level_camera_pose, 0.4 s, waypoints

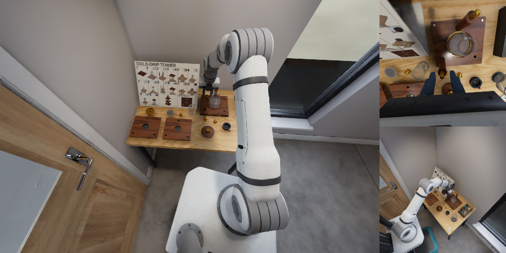R 109 673 638, 0 100 0, 100 0 -8, 32. Camera 844, 0 85 52, 100 0 0
R527668409500600500600500492032

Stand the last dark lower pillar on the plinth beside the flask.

R539649410500600500600500492040
